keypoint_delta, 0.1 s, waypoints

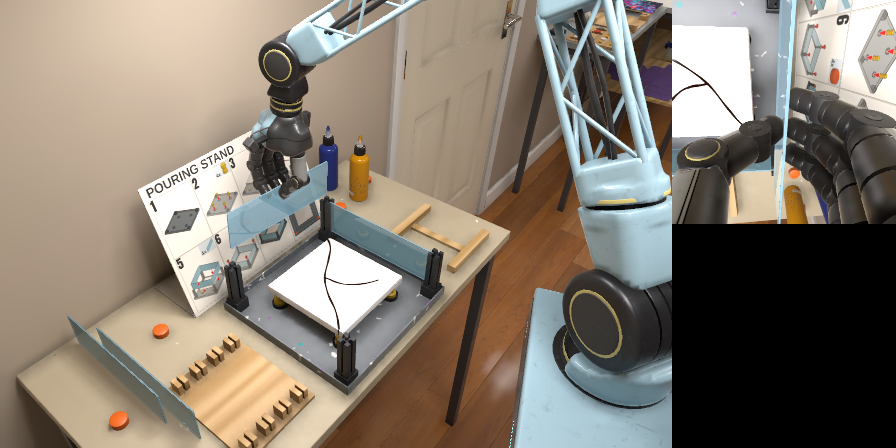R -114 656 950, -12 99 2, -75 -10 66, 0, tips 0 -11 175, 30 9 177, 0 9 178, -30 9 177. Base. Camera 897, 0 62 78, 100 0 0

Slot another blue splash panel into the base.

R500516504500500500500500500t500524486i500488495m500487494r500488495 B501500500
